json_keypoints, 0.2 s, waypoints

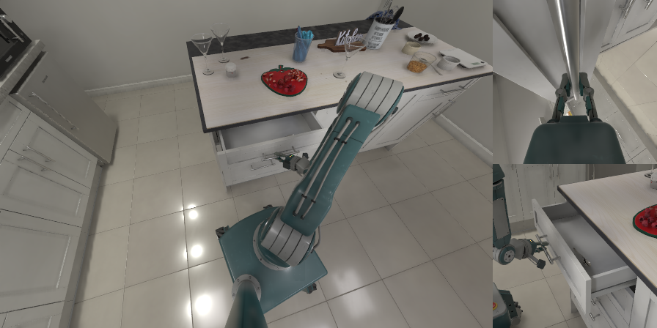R 360 -208 33, 86 30 -40, -44 7 -89, 11. Base. Camera 4 123 708, 48 -22 -85, -42 -91 0
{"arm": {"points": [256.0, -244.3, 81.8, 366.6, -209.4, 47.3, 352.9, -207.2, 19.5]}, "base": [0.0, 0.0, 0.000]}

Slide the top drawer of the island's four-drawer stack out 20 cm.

{"arm": {"points": [233.2, -240.0, 82.9, 341.4, -204.5, 43.8, 332.4, -203.0, 25.6]}, "base": [0.1, 0.0, 0.000]}
